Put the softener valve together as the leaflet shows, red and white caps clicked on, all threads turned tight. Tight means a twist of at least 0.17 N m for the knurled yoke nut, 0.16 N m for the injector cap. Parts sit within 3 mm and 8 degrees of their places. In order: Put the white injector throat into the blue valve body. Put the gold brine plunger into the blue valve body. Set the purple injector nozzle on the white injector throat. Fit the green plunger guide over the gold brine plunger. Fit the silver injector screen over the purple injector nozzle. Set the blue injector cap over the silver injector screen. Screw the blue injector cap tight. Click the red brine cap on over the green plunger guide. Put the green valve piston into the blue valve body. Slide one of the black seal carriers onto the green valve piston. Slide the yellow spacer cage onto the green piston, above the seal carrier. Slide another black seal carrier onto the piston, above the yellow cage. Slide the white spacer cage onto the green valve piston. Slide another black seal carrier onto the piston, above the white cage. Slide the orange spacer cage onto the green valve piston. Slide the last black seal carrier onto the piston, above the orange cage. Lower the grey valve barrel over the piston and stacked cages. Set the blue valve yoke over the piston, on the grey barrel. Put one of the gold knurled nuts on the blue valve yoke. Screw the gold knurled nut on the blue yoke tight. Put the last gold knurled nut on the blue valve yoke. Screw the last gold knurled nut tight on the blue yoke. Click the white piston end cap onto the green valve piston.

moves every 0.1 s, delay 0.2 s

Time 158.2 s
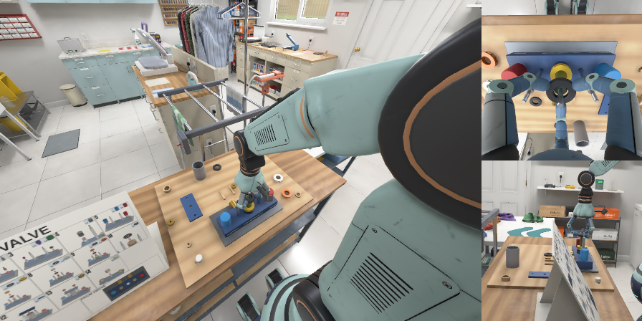C544 R508627330500600500400500497039t500471632i524512632m476512632e538511267

hold
hold
R500502500
R500511500
R500521500
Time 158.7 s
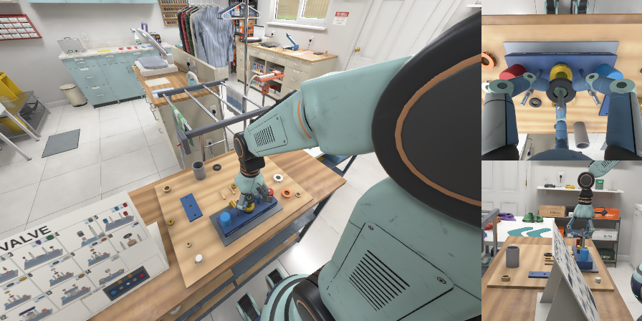C544 R508628330500600500400500497039t500471632i524512632m476512632e538511268

R500524500
R500521500
R500512500
hold
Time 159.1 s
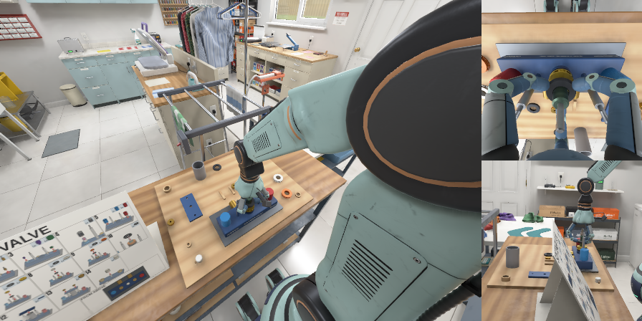C544 R508634330500600500400500497039t500471632i524512632m476512632e535512273

hold
Rt500508496i490493494m510494495
R500500500t500503499i496497499m504498499
Rt500499500i501500500m499500500
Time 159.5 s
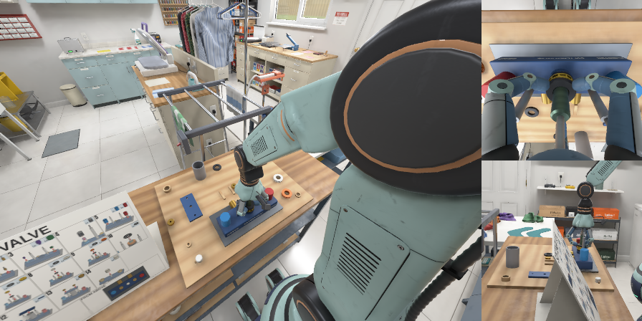C544 R508638330500600500400500497039t500471632i524512632m476512632e534513275

Rt500497500i503502500m498502500
Rt500495502i504502501m496502501
Rt500495504i506504505m494504505
hold
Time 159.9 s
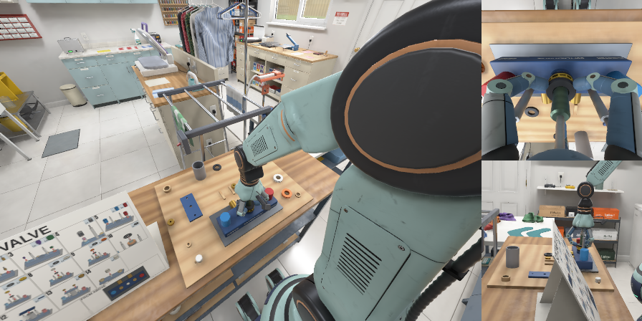C544 R508638330500600500400500497043t500469633i526513632m474513632e534513275

Rt500499502i502503503m498503503
hold
hold
hold
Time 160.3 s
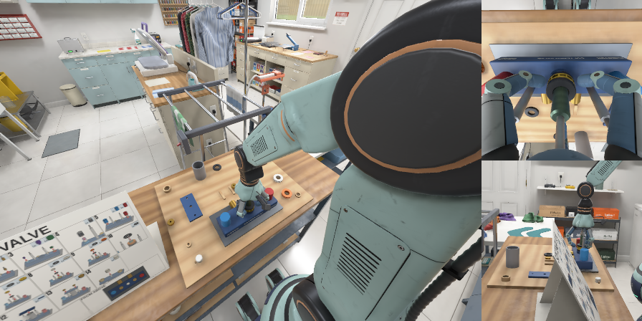C544 R508638330500600500400500497055t500465637i531517637m469517637e534513275

hold
R500489500
R500476500
R501464499
R501457499
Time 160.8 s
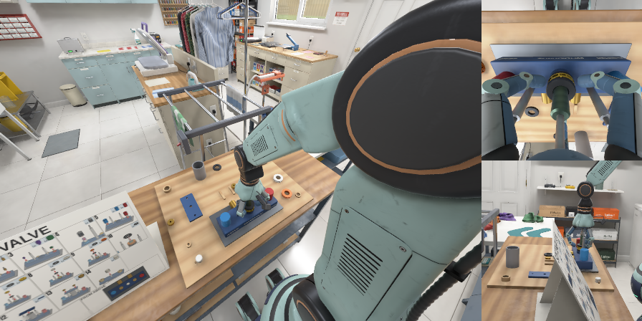C544 R508637330500600500400500497055t500465637i531518637m469518637e535513274

R501451501
R503452504t500502498i498499498m502499498
R512466515t500504498i496498499m504497499
R522486527t500501498i499499498m501499498
